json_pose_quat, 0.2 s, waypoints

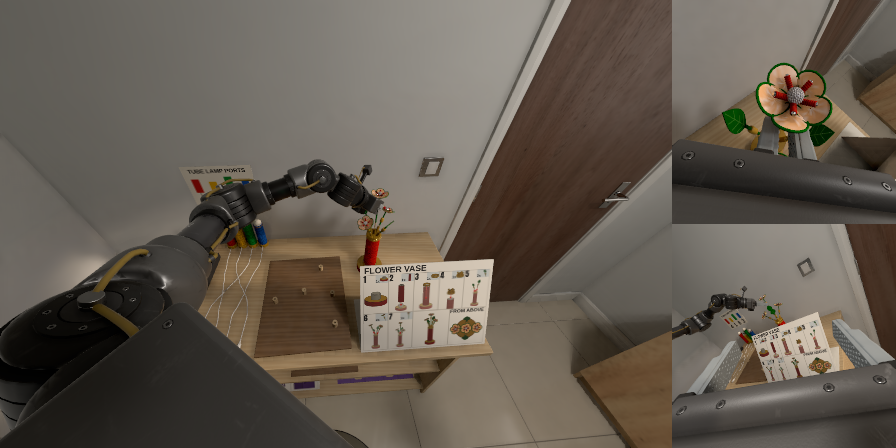R 500 -427 453, 53 85 -7, 79 -52 -33, 110. L 726 263 342, 74 -22 -63, -28 -96 0, 11. Base. Head 33 41. Camera 121 45 809, 63 41 -66, 54 -84 0
{"right": {"position": [0.500, -0.427, 0.453], "rotation": [0.427, -0.691, -0.242, -0.530], "gripper": 0.110}, "left": {"position": [0.726, 0.263, 0.342], "rotation": [0.063, 0.894, -0.128, 0.425], "gripper": 0.011}, "base": [0.000, 0.000, 0.000], "head": [0.571, 0.721]}

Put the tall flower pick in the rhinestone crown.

{"right": {"position": [0.500, -0.427, 0.452]}, "left": {"position": [0.727, 0.263, 0.338], "gripper": 0.000}, "head": [0.568, 0.721]}
